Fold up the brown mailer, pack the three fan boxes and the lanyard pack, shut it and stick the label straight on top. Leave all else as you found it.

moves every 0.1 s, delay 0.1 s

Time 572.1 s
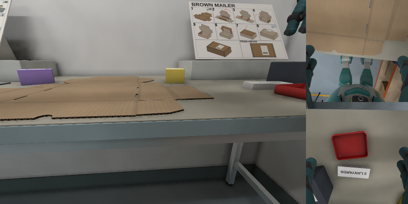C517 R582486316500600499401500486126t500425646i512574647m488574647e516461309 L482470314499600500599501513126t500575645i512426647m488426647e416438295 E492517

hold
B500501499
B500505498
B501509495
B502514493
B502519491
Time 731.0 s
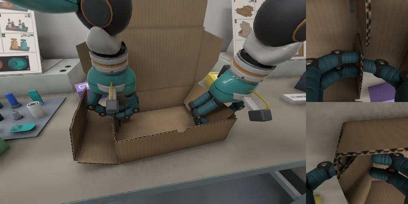C533 R537557315490595528403497476031t500478628i512528630m488525629e592449280 L476555315487596524402491483000t500511629i512496630m488496629e416472287 E500533

Rt500502500i500494499m500498500
Rt500503499i500494498
Rt500504499i500493498m500497500
Rm500497499
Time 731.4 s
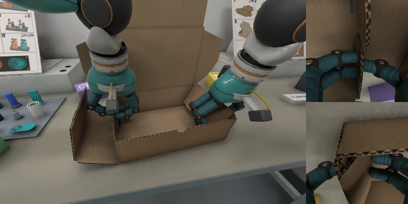C533 R538558315491595528403497476029t500479628i512527631m488524629e593449279 L476555315487596524402491483000t500511629i512496630m488496629e416472287 E500533

Rt500504499i500492498m500496499 Lt500484490i500515488
Rt500505498m500496498
Rt500506498i500492498m500495499
Rt500506497i500492497
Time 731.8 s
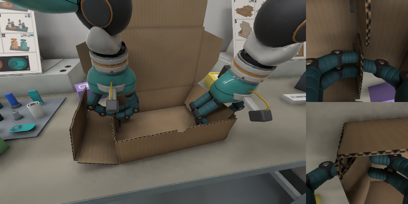C533 R538558315491595528403497476027t500480628i512526630m488523629e593449279 L476555315487596524402491483000t500511629i512496630m488496629e416472287 E500533

Rt500507497i500491497m500495499
Rt500508497m500494498
Ri500491497
Rt500509496i500491496m500494497
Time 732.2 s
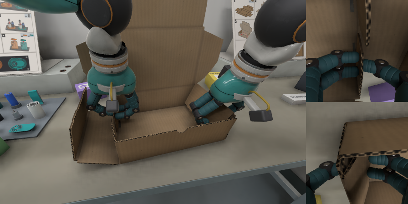C533 R538558315491595528403497476024t500481628i512524630m488521629e593449279 L476555315487596524402491483000t500511629i512496630m488496629e416472287 E500533

Ri500490496m500493497
Rt500510495m500493497
Rt500511495i500490496m500493497
Ri500490496m500492497
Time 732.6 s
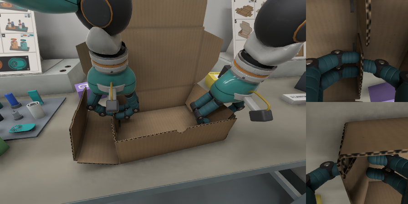C533 R538558315491595528403498476022t500482628i512522630m488520629e593449279 L476555315487596524402491483000t500511629i512496630m488496629e416472287 E500533

Rt500512494i500489495
Rt500512494m500491497
Rt500513493i500489495m500491496
hold
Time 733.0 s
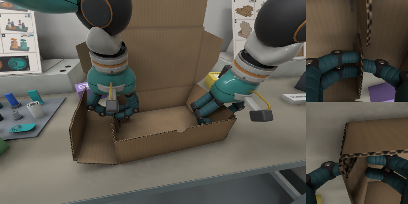C533 R538558315491595528403498476020t500483628i512521630m488519629e593449279 L476555315487596524402491483000t500511629i512496630m488496629e416472287 E500533

Rt500514493i500488495m500490496
hold
Rt500514492i500487494m500489495
hold
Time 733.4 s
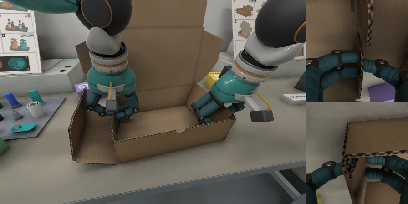C533 R538558315491595528403498476017t500485628i512519630m488518629e593449279 L476555315487596524402491483000t500511629i512496630m488497629e416472287 E500533

Rt500515492i500487494m500488494
hold
Rt500516491i500487493m500488493
hold
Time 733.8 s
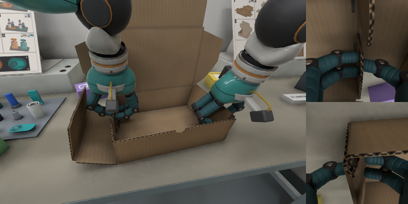C533 R538558315491595528403498476014t500486628i512518630m488517629e593449279 L476555315487596524402491483000t500511629i512496630m488497629e415472287 E500533

Rt500513492i500488494m500489494
R496500501498499500500
R495500501497499500500 L501502500499501501500
R496501501496499500500
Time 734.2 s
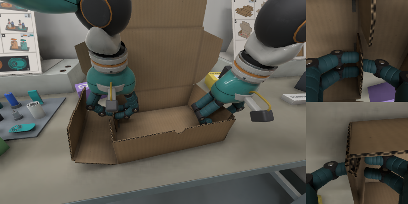C533 R538558315491596528403498476013t500487628i512517630m488516629e592449280 L476555315487596524402491483000t500511629i512496630m488497629e415472287 E500533

R497501501495500500500
R498501501495500499500 L501502499
R499502501496500499500e492498503
R499502502496500499500
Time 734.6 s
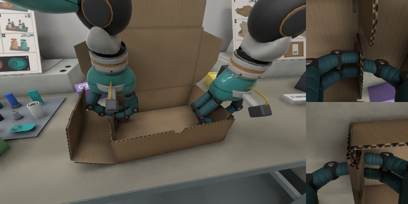C533 R538558315492597522403497476012t500487627i512516630m488516629e590448280 L476555316487596523402491483000t500511629i512495630m488497629e416472287 E500533

R500502502495500499500t500514493i500488493m500488494
hold
R499502501498500500500
hold
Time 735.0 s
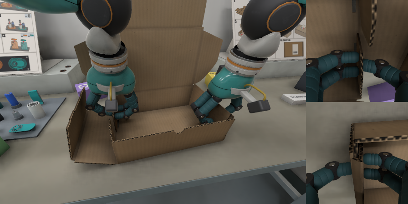C533 R539559315493599515403497476008t500489626i512515630m488515628e589448281 L476555315487596524402491483000t500511629i512496630m488497629e416472287 E500533

hold
Rt500511495i500490494m500489495 Lm500513492
hold
hold
